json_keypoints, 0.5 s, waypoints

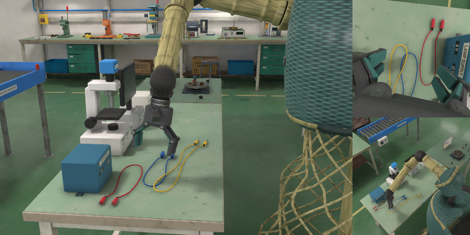R 606 280 126, 12 16 -98, 98 -16 9, 112. Base. Camera 264 1352 598, 23 -92 -31, -97 -24 -1
{"arm": {"points": [591.4, 260.4, 243.5, 540.8, 290.0, 119.7, 670.5, 269.4, 132.1]}, "base": [0.0, 0.0, 0.000]}

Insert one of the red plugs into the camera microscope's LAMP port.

{"arm": {"points": [589.8, 321.8, 234.8, 563.2, 352.3, 104.0, 688.6, 352.4, 145.0]}, "base": [0.1, 0.0, 0.000]}
